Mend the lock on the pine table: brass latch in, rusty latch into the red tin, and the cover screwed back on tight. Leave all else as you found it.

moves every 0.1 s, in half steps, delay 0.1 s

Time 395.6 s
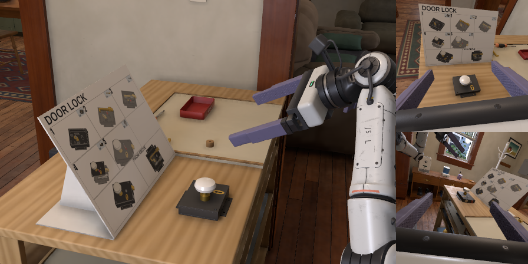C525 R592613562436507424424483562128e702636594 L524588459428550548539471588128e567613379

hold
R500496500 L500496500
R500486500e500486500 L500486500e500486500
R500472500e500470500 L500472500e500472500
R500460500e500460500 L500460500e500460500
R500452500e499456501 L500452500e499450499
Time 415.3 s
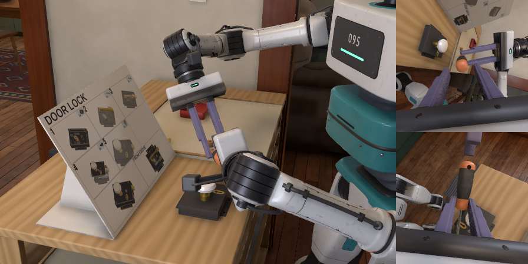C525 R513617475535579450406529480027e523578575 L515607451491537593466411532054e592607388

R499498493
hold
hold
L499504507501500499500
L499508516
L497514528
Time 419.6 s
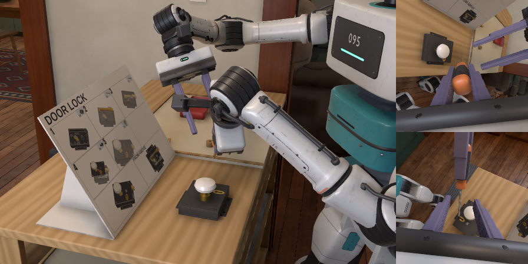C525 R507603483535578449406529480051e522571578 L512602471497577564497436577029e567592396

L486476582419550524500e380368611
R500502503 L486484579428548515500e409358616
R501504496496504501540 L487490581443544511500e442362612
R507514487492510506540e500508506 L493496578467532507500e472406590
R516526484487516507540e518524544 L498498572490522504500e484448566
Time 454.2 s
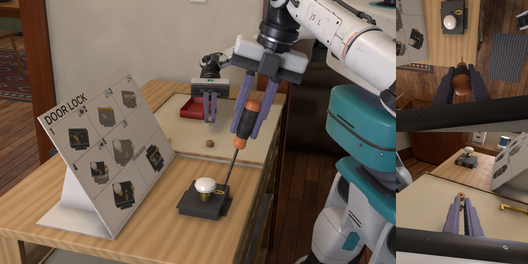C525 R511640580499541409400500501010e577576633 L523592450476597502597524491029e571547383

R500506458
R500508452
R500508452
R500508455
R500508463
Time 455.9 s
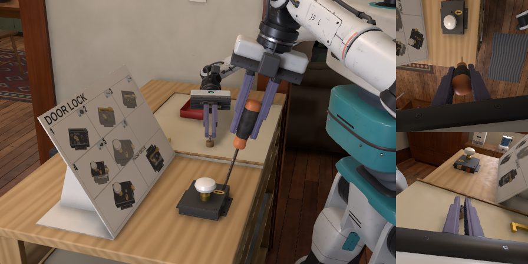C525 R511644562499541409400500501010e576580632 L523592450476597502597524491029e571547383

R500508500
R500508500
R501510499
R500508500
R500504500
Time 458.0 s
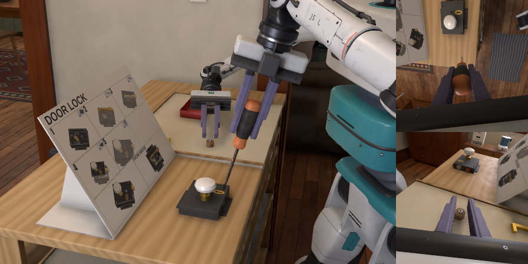C525 R511642560498541409400500502025e577578632 L523592450476597502597524491029e571547383

R497476429504506499540
R496482411507508499540
R496486400507510499540
R496488394508512500540
R495488393508512500533
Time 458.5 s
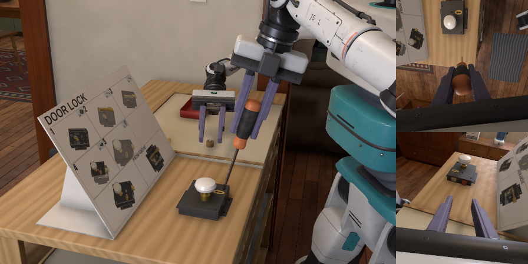C525 R510638535491548413401501510063e575578632 L523592450476597502597524491029e571547383

R496488391507512499500
R496488391507512499500
R495486393508512500500
R496486394508512500500
R496488405507510499500
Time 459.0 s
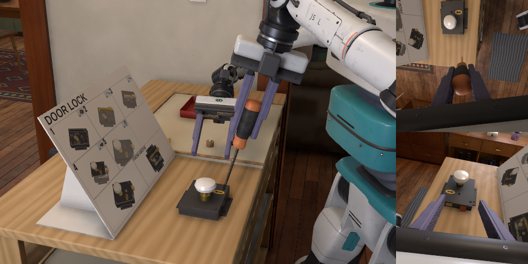C525 R509634505483554418402501521075e562589623 L523592450476597502597524491029e571547384

R494492421506508500500
R497494443506506500500
R497496466503506500500
R497498486
R500500497
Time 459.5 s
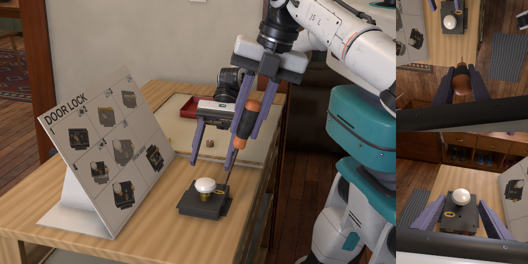C525 R508633491478557421404500527075e555597613 L523592450476597502597524491029e571547383

hold
hold
R499504496
R499508490
R496516482
R493522473
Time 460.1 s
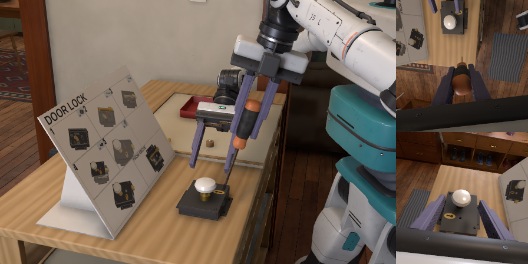C525 R508635489478557421404500527075e554599611 L523592450476597502597524491029e571547383

R493526467
R492530466
R490528467
R492524472
R494516480
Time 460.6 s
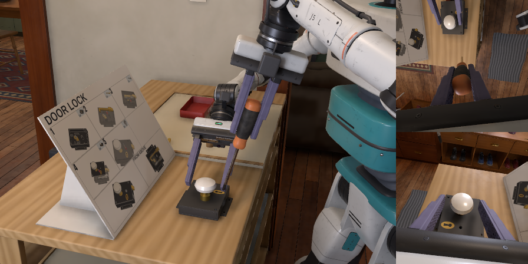C525 R506642480478557421404500526075e551606602 L523592450476597502597524491029e571547383

R497510489
hold
hold
R500500500500502500460
R500500500501500499460
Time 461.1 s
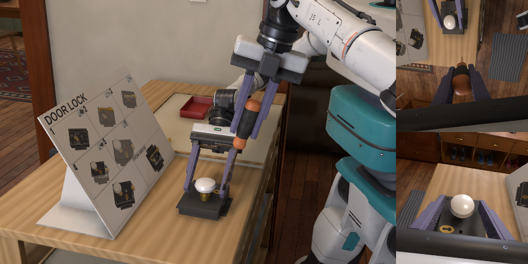C525 R505643479478557421404500527075e551607600 L523592450476597502597524491029e571547383

R500500500500500500460
R499500499500500500460
R500500500500500500460
R500500500500500500490
R500500500500500500490
R500500500500500500490
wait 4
R500496500
R500490500
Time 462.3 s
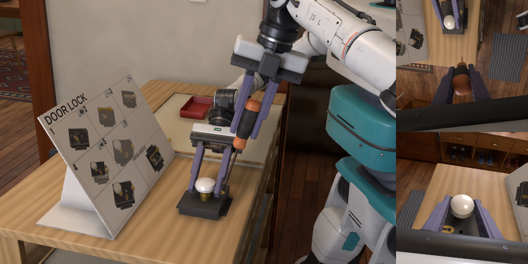C525 R505643478478558421404500527051e551607600 L523592450476597502597524491029e571547383

R500478500
R501466504
R506462520
R510466535
R515476558e521460555
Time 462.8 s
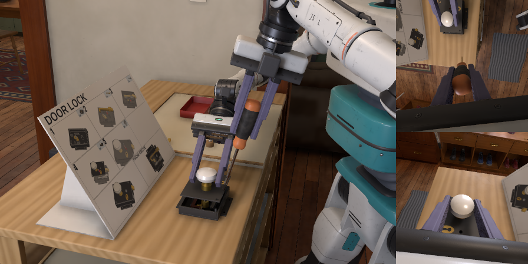C525 R506636483478558421404500527051e551603605 L523592450476597502597524491029e571547383

R524488578e537448574
R528498591
R527502592
R524510583
R520520571
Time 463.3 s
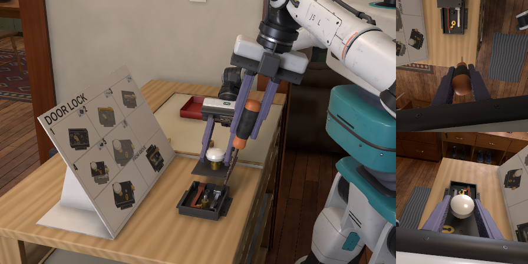C525 R513636506478557421404500527051e564587625 L523592450476597502597524491029e571547383

R515532552
R510540535
R506540520
R503536508
R501528504
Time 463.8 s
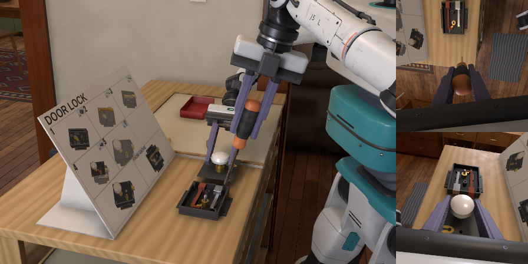C525 R516646515478557421404500527051e569583628 L523592450476597502597524491029e571547383

R501518501
R500510500
R500504500
hold
hold
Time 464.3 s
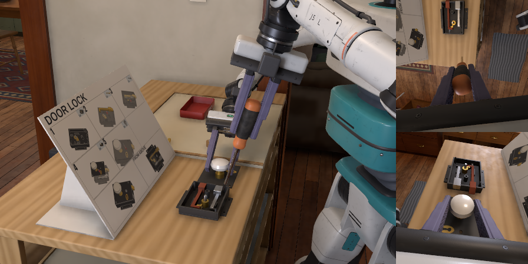C525 R516649515478558421404500527051e569585628 L523592450476597502597524491029e571547383

R500500500500500500521
hold
hold
hold
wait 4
R501490504
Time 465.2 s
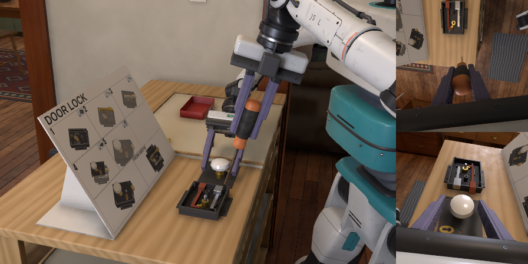C525 R516649515478558421404500527072e569585627 L523592450476597502597524491029e571547383

R501478507
R501460510503500500500
R501448510507500499500
R499452504518498493500
R490464496531498489500
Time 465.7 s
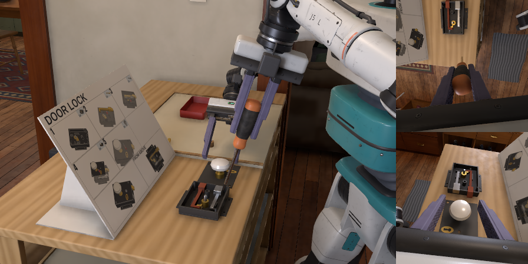C525 R516638517480564426404500526072e568579629 L523592450476597502597524491029e571547383

R482484487544500487500
R473498482554502486460 L500500500
R472508477561502482460e369540382
R475516474564500482460
R477524472562498483463
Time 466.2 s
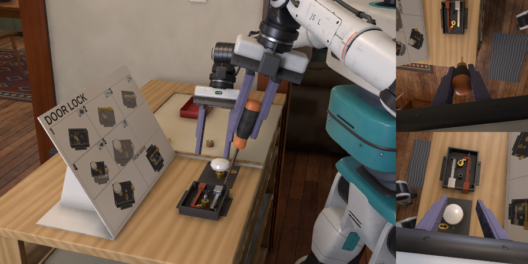C525 R509638512491594466404501527042e540588604 L523592450476597502597524491029e571547384

R486532472557500486500
R492530477541500490500
R496524484527500493500
R499516493514500497500
hold
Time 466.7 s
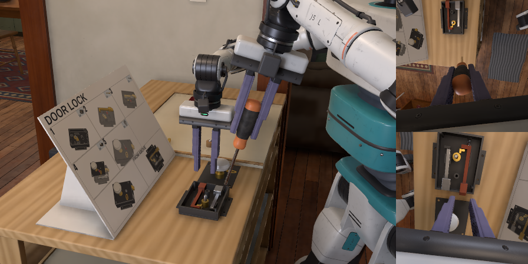C525 R506644506500600501404500527032e527588577 L523592450476597502597524491029e571547383

hold
hold
hold
hold
R500504500
R500508500
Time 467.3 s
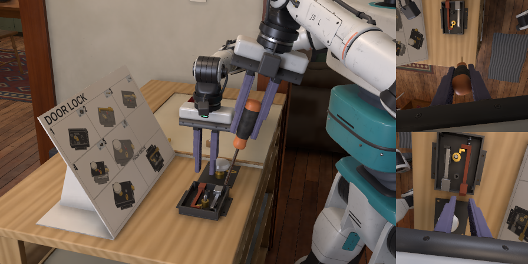C525 R507645506500600500404500527027e527588578 L523592450476597502597524491029e571547383

R500516500499498499500
R500522500
R500528500
R500532500
R500528500
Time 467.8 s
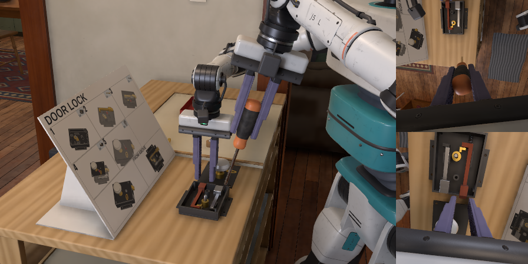C525 R507651506501600500404501526027e528591578 L523592450476597502597524491029e571547383

R500522500
R500514500
R500508500
hold
hold
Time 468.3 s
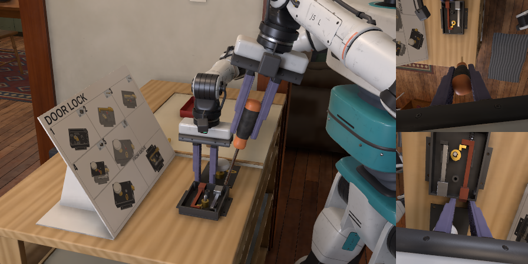C525 R507655506500600500404501526027e529592578 L523592450476597502597524491029e571547383

R500500500500500500473
hold
hold
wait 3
R500496500
R500492500
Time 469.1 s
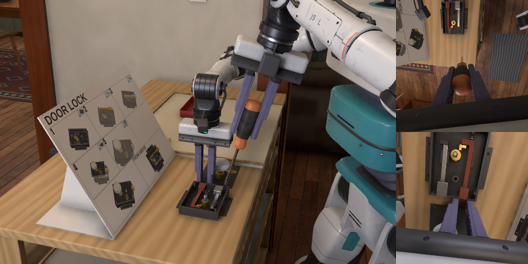C525 R507655506501600500404501526016e529592578 L523592450476597502597524491029e571547383

R500480500
R500466500
R500450500
R501440501500502500500
R501436513500510500500
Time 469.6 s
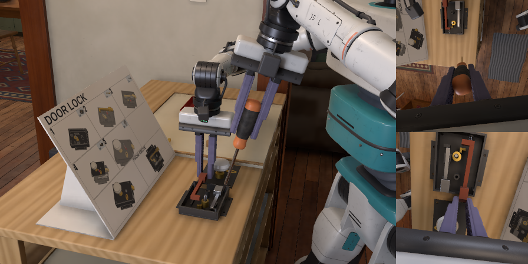C525 R507644507500600500404500527016e527588578 L523592450476597502597524491029e571547383

R504438527500522500500e493460527
R510448547500538500500e498448549
R513458564500552500500e510454564
R513464575500560497500e521472569
R514468582500566497500e530480569
